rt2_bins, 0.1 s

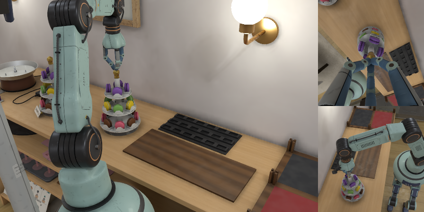R 236 -452 1147, 2 -2 -100, -87 -49 -1, 0, tips 0 -7 147, 7 3 146, -7 3 146. Base. Camera -681 469 1656, 53 -70 -48, -80 -59 -1

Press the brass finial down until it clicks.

0 128 128 126 128 128 128 255 128 128 128 128 128 128 128 128 128 128 128 128
